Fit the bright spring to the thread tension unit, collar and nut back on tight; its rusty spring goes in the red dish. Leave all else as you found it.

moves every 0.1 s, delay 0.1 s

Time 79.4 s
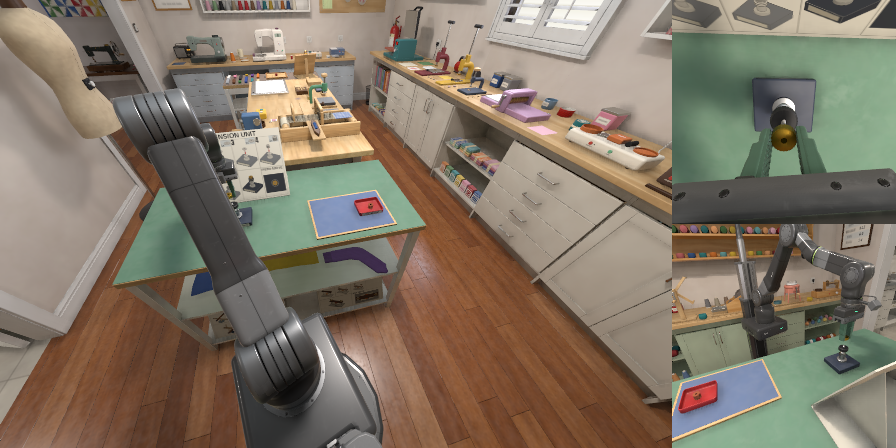C546 R398640420500600500594500535026e430540344

R501514499
R501508499
R501505499
R500504499
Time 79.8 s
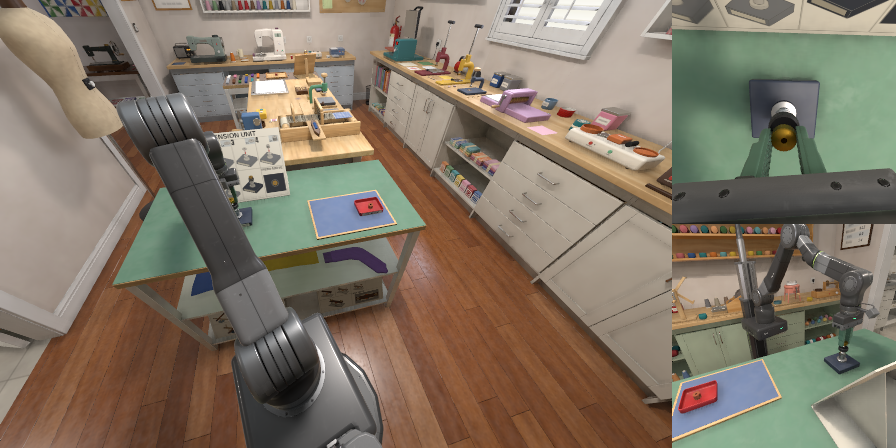C546 R398645420500600500594500535026e429541345

hold
hold
R500500499500523500500
R500500499500545500500
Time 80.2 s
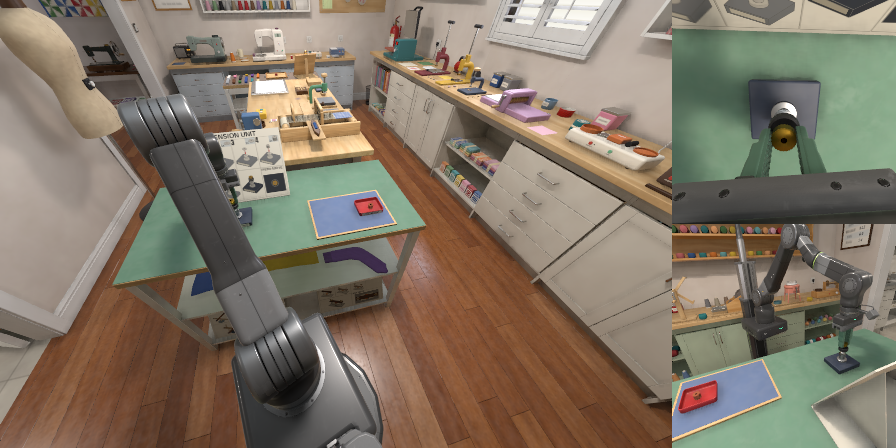C546 R398645420500600500598500522026e429542345

R500500499501554500500
R500500500501555500500
R500500500500555500500
R501500500500555500500
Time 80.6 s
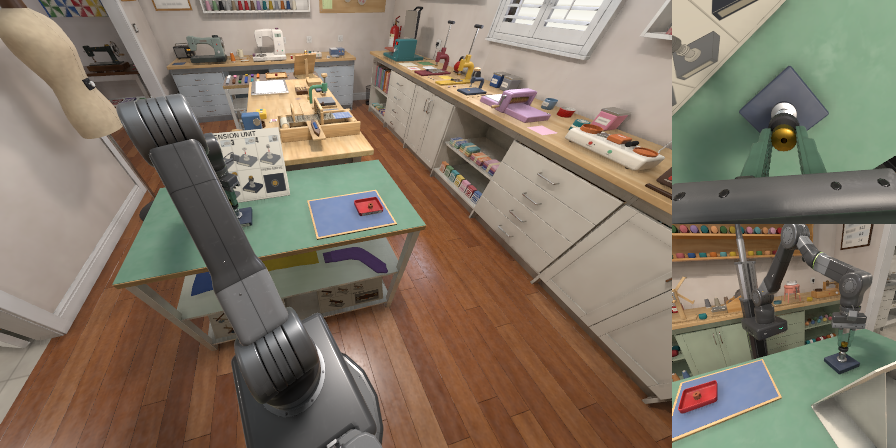C546 R398645420500600500583500445026e429542345

R501500500500555500500
R501500499500556500500
R500500499500556500500
R500500499500555500500
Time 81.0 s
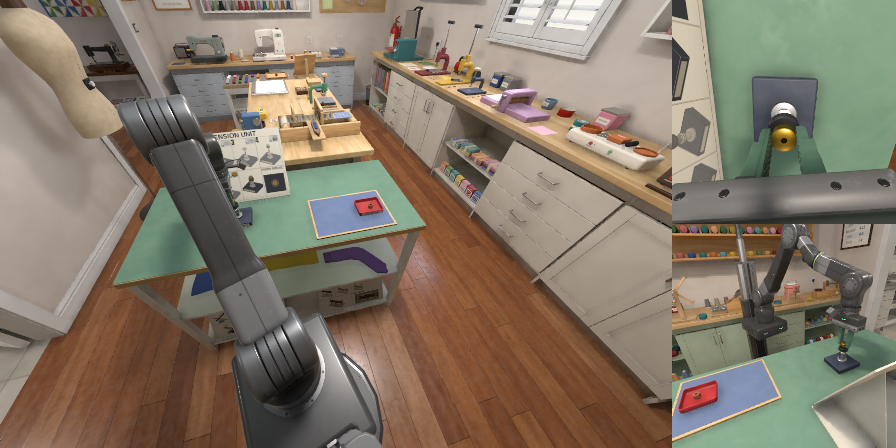C546 R398645420501600500516500401026e429542345

R501500499500555500500
R501500500500555500500
R501500500500555500500
R501500499501555500500
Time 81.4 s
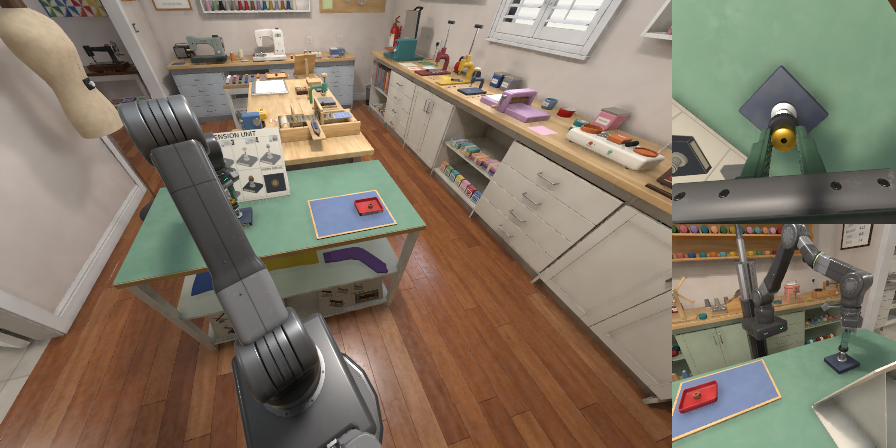C546 R398645420500600499439500421026e429542346

R501500499501555500500
R501500499500555500500
R501500499500556500500
R501500499500556500500
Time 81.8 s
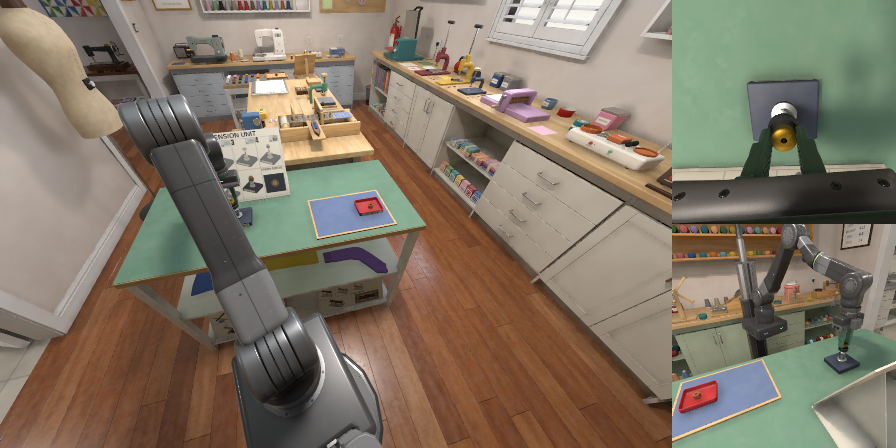C546 R398646420500600500400500492026e429542345

R501500499500555500500
R501500499500555500500
R501500499500555500500
R501500499500555500500
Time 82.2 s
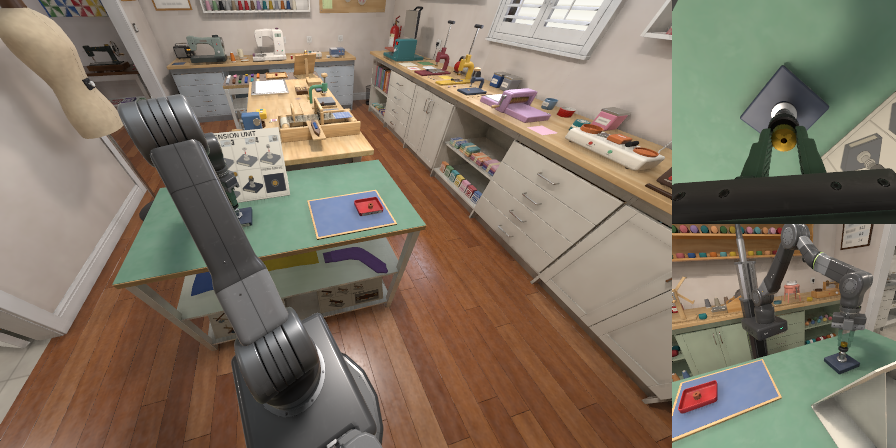C546 R398646420500600500426500567026e429542345

R501500499500555500500
R501500499500556500500
R501500499500556500500
R501500499500555500500
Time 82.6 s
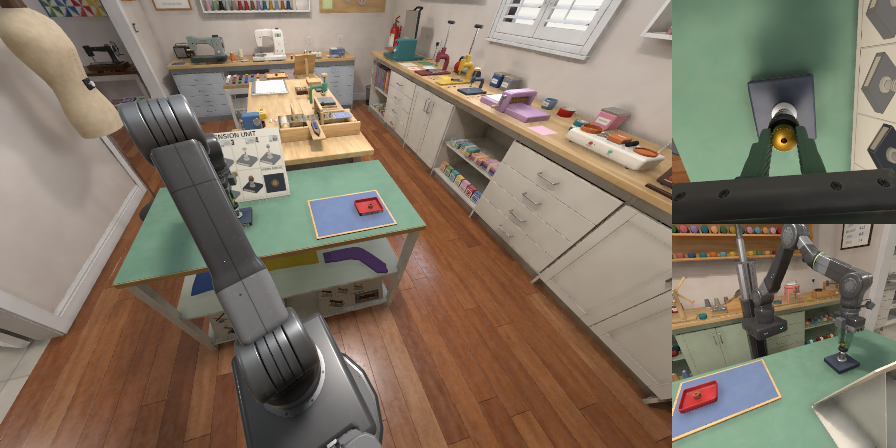C546 R398646420500600500499500600026e429542345

R500500499500555500500
R500500499500551500500
R500500499500532500500
R501500499500512500500
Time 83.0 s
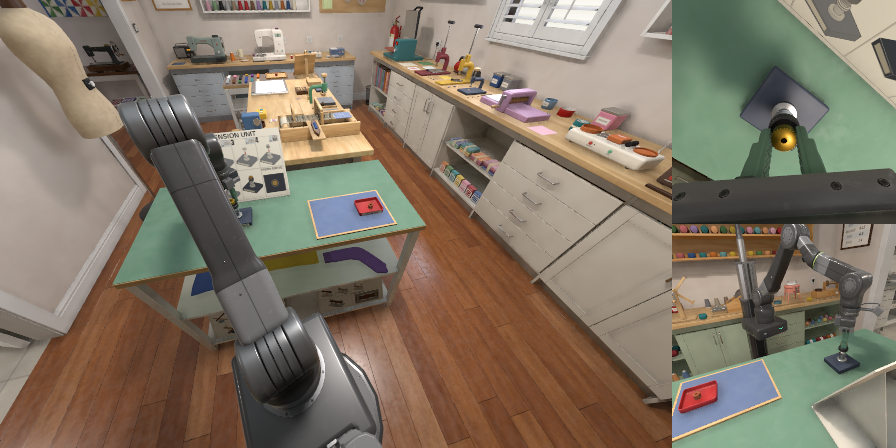C546 R398646420500600500562500578026e429542345

hold
hold
R501500499500500500510
R501500499500500500508
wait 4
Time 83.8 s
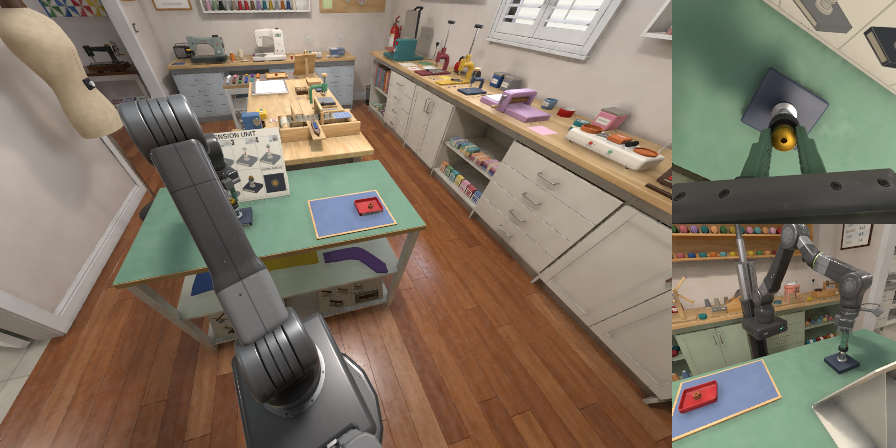C546 R398646420500600500564500577026e429542345

hold
hold
R500499500500496500500
R500499500500477500500
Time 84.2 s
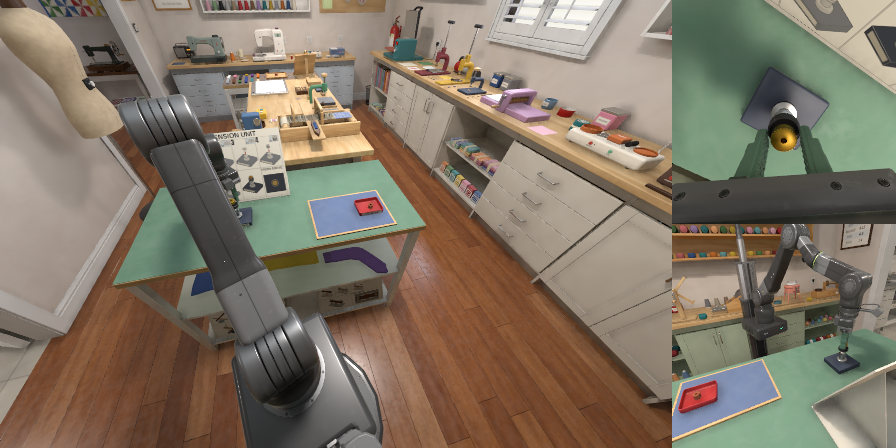C546 R398646420500600500563500577034e429542345

R500499499500457500500
R500499499500447500500
R500499499500445501500
R501499500500445501500
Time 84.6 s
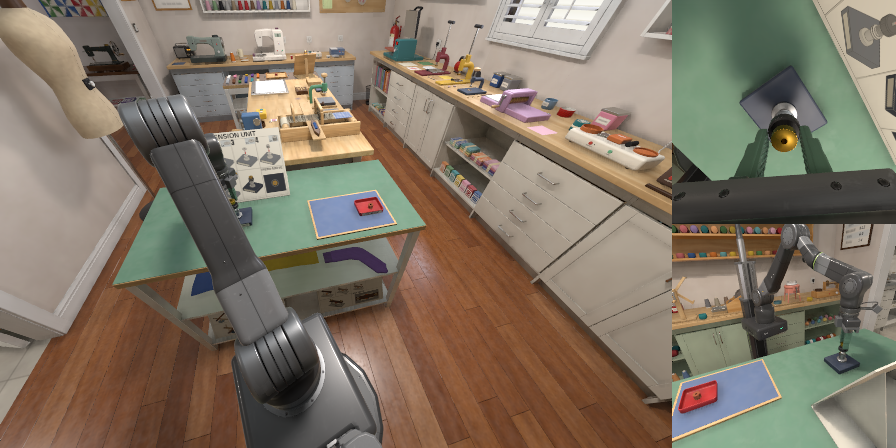C546 R398646420500600500506500600034e429542346

R501499500500445500500
R501499499500444500500
R500500499500444500500
R501499499500445500500
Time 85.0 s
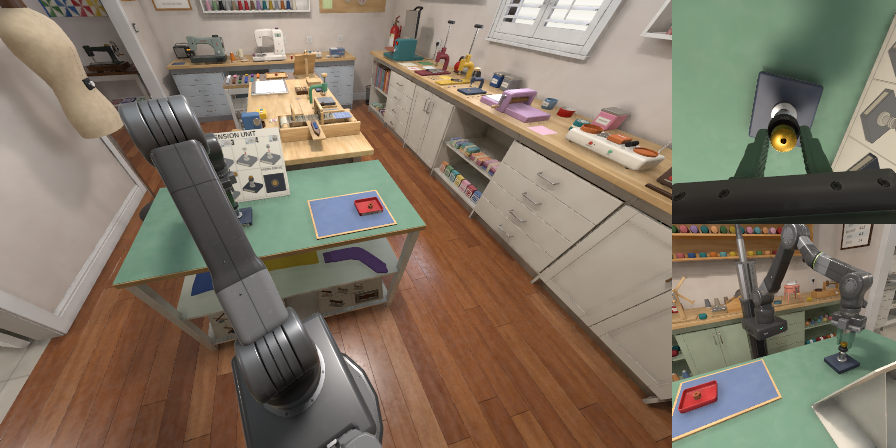C546 R398646420500600499430501572034e429542346

R500499499500445500500
R501499499500445500500
R501499499500445500500
R501499499500445500500
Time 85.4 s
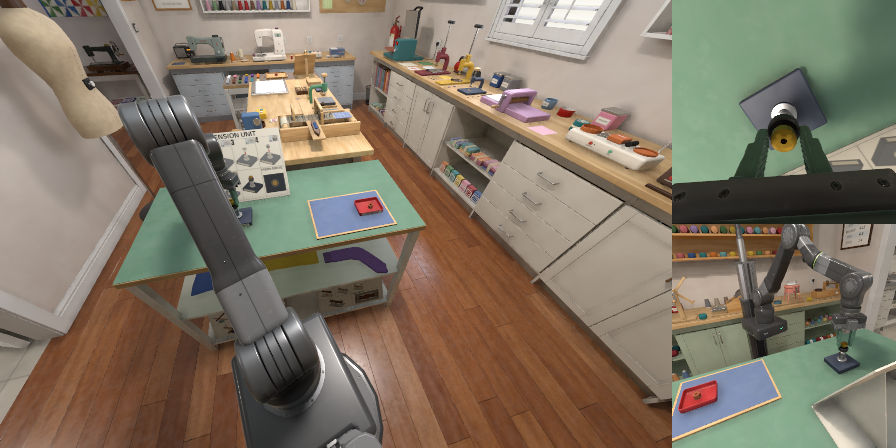C546 R398646420501600500400501498034e429542345

R500499499500445500500
R500499500500445500500
R500499500500445500500
R501500499500445500500
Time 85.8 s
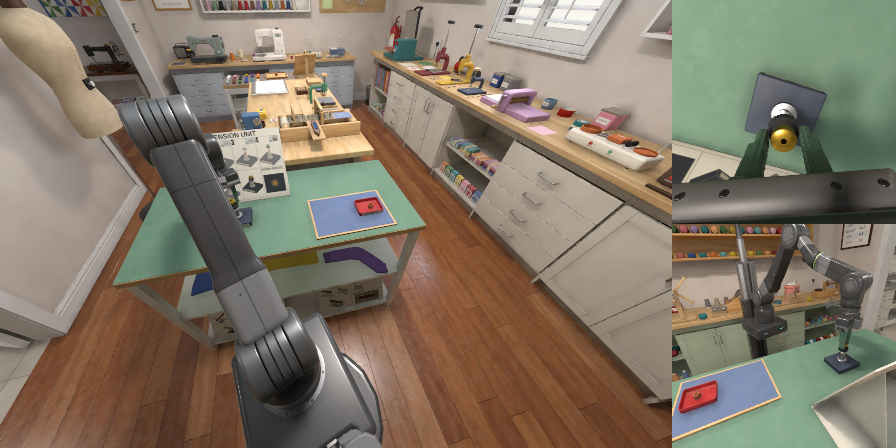C546 R398646420501600500433500425034e429542345

R501499499500445500500
R501499499500445500500
R501499499500445500500
R500499499500445500500
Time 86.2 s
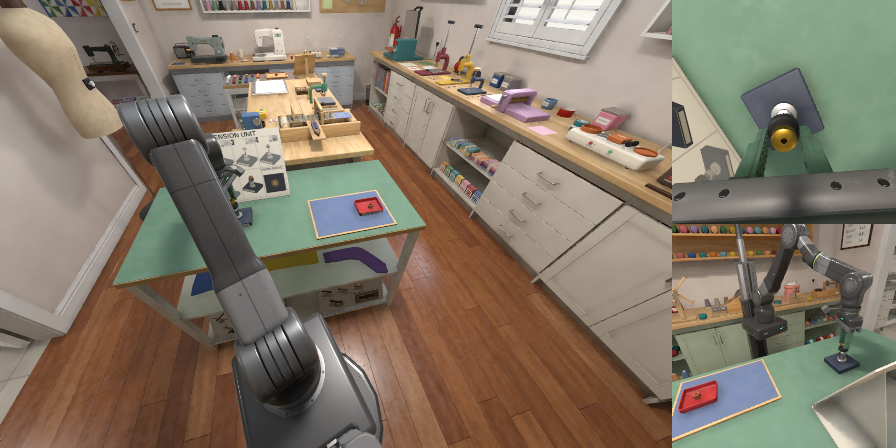C546 R398646420501600500509500400034e429542345

R500499500500445500500
R500499500500444500500
R501499499500444500500
R501499499500445500500
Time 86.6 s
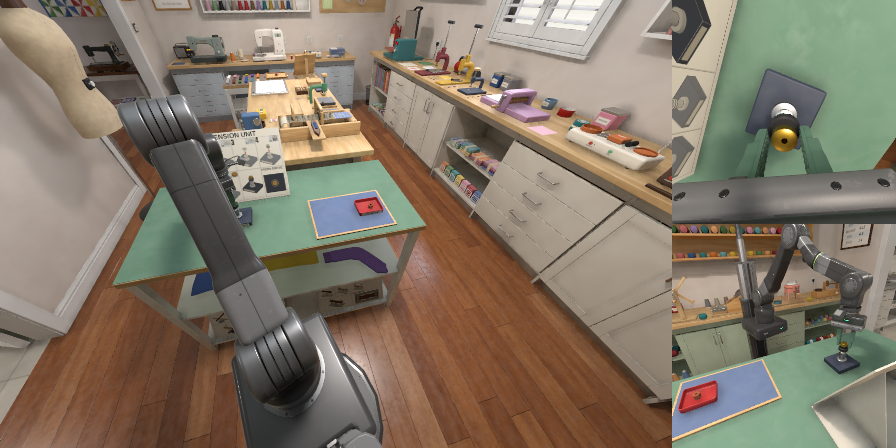C546 R398646420500600500580500439034e429542345

R501499499500445501500
R500499499500445501500
R501499499500449500500
R501499499500468500500
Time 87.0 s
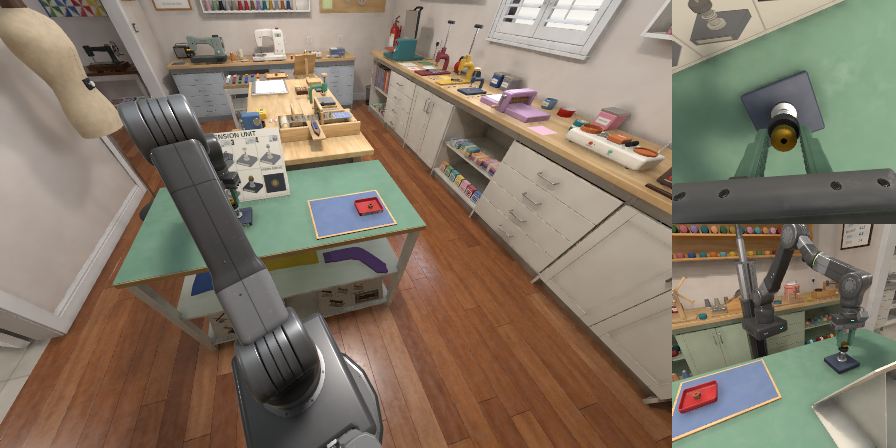C546 R398645420500600500599500516034e429542345

R500500500500488500500
hold
R500499499500500500488
hold
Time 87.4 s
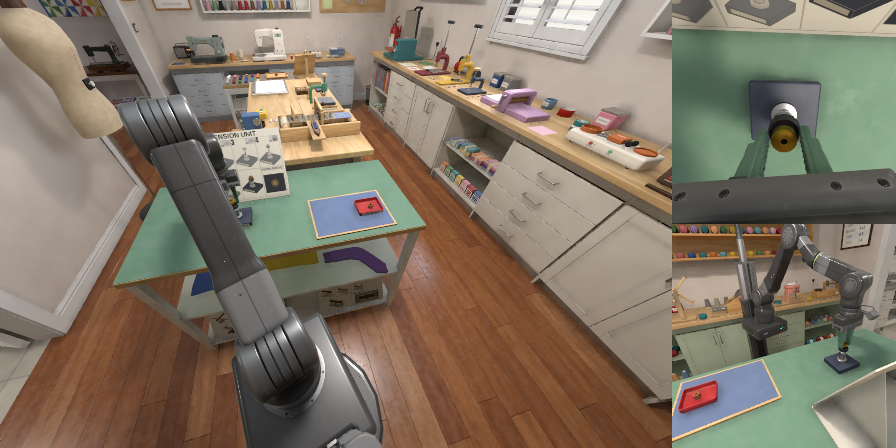C546 R398646420500600500594500535034e429542345

R501499499
hold
R501500499500504500500
R501500499500523500500
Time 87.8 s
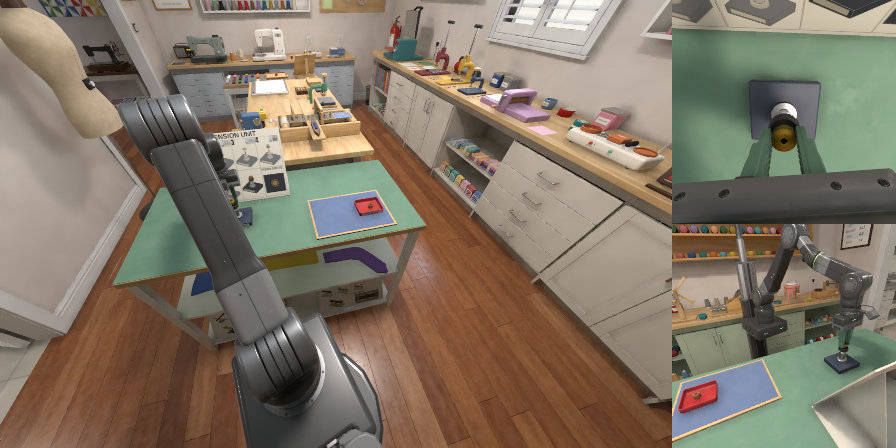C546 R398645420500600500594500535026e429542345

R501500499500544500500
R501500499500553500500
R501500499500555500500
R501500499500555500500
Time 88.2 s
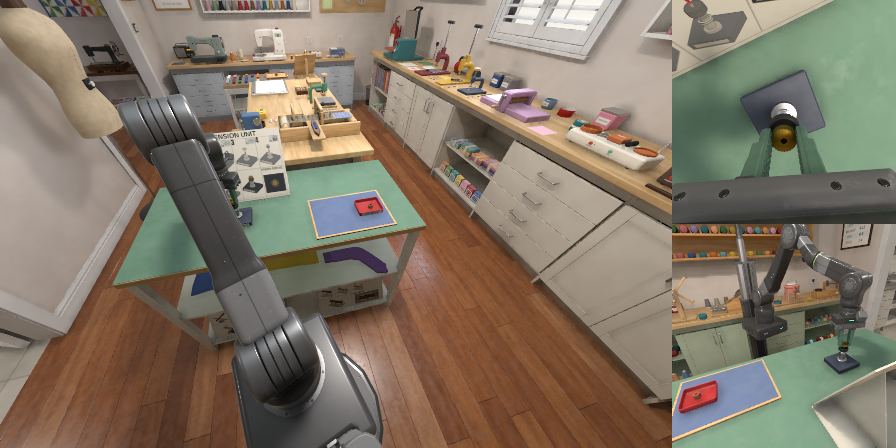C546 R398645420500600500596500472026e429542345

R500500499500555500500
R500500499500555500500
R500500499500555500500
R500500499500555500500
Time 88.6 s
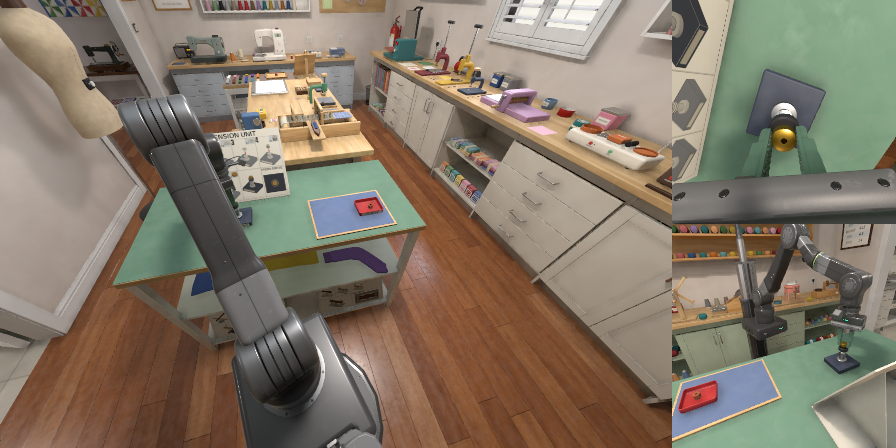C546 R398646420500600500545500411026e429542345

R501500499500556500500
R501500499500556500500
R501500499500555500500
R500500499500555500500
